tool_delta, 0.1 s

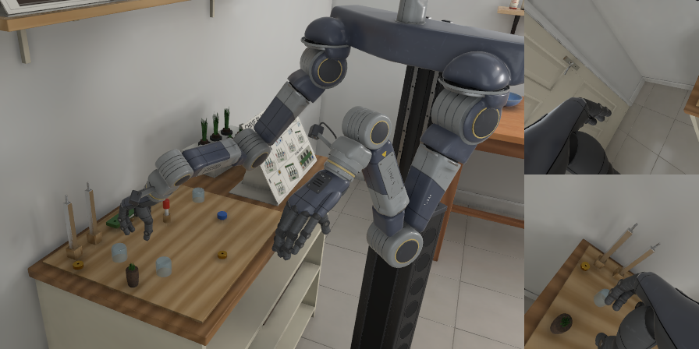R -279 693 1029, 0 100 1, -87 0 50, 40, tips 15 19 124, 24 74 126, 6 74 125, -10 40 66, -21 39 59. L 104 510 763, 0 100 0, 81 0 59, 96, tips 15 12 123, 21 -106 124, 4 -106 125, -13 -107 122, -28 -104 102. Base. Camera 835, 2 45 89, 100 -5 0

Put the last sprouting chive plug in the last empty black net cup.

R535491527500501490501t500501500m500500500r500500500l500500500 L500500500500500500500 B500500500
